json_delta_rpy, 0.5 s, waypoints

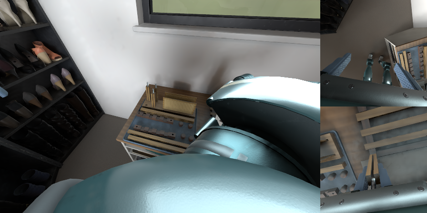R 138 -578 141, 0 -1 -100, -85 -53 1, 24. L 526 169 436, 0 0 -100, 0 -100 0, 110. Base. Head -42 47. Camera 89 -53 612, 51 -46 -73, -67 -74 0

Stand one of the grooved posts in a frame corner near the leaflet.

{"right": {"position": {"x": 0.1, "y": 0.3, "z": -17.0}, "grip": 0.00}, "left": {"position": {"x": 0.0, "y": 0.1, "z": 0.3}}, "base": {"forward": -0.1, "left": 0.0, "turn_left": 0.0}}
